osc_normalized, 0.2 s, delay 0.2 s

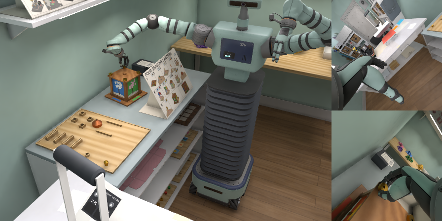R 254 -675 172, 0 0 -100, -100 9 0, 17, tips 13 24 104, 21 54 105, 5 53 105. L 470 260 512, 0 0 -100, -100 0 0, 81, tips 13 10 103, 18 -89 104, 3 -90 105. Base. Camera 1768 380 1036, -75 -37 -55, -45 90 0

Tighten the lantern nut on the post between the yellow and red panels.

[0.002, 0.000, 0.000, 0.003, 0.000, -0.028, 0.55, -0.009, -0.056, 0.013, 0.010, 0.034, 0.009, 0.000, 0.024, 0.007, -0.002, 0.001, 0.001, 0.000, 0.000, 0.000, -1.00, 0.000, 0.000, 0.000, 0.000, 0.000, 0.000, 0.000, 0.000, 0.000, 0.000, 0.000, 0.000]
